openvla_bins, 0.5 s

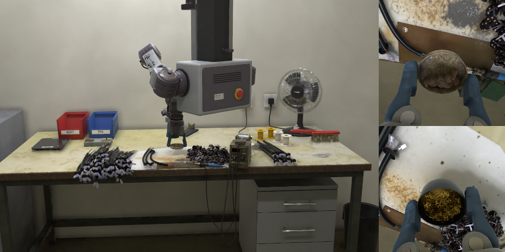R -83 39 2207, 1 97 23, 62 -19 77, 61. L -59 86 2010, 0 97 22, 100 1 -5, 63. Base. Camera 653, -1 -97 -23

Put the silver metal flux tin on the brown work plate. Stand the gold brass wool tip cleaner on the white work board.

127 168 133 128 128 128 183 130 165 141 128 128 128 189 128 128 128
